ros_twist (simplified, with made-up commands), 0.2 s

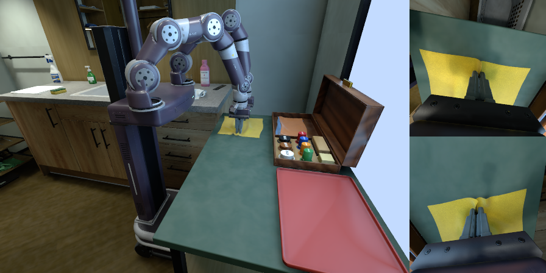R 377 81 13, 0 1 -100, -100 4 0, 6. L 387 253 13, -1 0 -100, 100 -4 -1, 4. Base. Camera 453 -807 431, -25 86 -45, 97 26 -4

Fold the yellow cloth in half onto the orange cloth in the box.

right_twist: {linear: {x: 0.002, y: -0.004, z: 0.028}, angular: {x: 0.00, y: 0.01, z: 0.01}}
right_gripper: {position: 0.007}
left_twist: {linear: {x: 0.002, y: 0.001, z: 0.024}, angular: {x: 0.00, y: 0.00, z: 0.00}}
left_gripper: {position: 0.006}
cmd_vel: {linear: {x: 0.000, y: 0.000}, angular: {z: 0.00}}
